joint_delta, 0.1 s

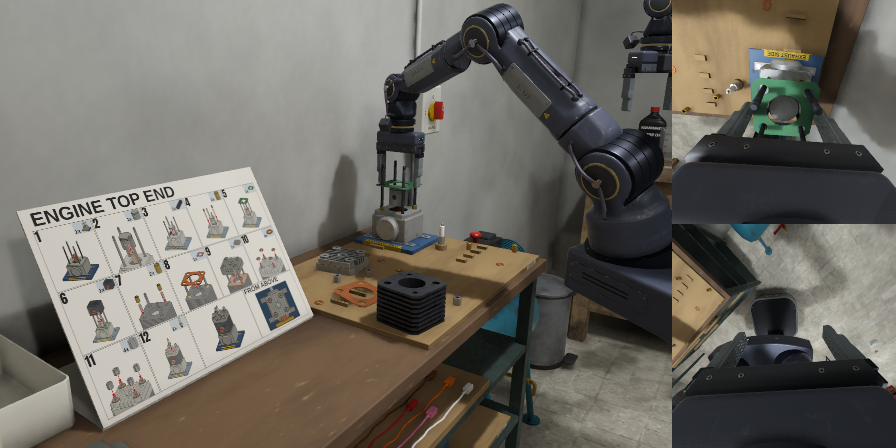R joints -14 5 20 99 -18 88 36, 340 -125 1210, 0 0 -100, 0 -100 0, 110. L joints 17 38 -1 67 -20 69 116, 550 405 1023, 0 0 -100, 80 60 0, 89. Torso joints 576. Base. Camera -724 959 1298, 92 -28 -27, -29 -96 0

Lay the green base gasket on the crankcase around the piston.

L500502500499500500500488 B500500500
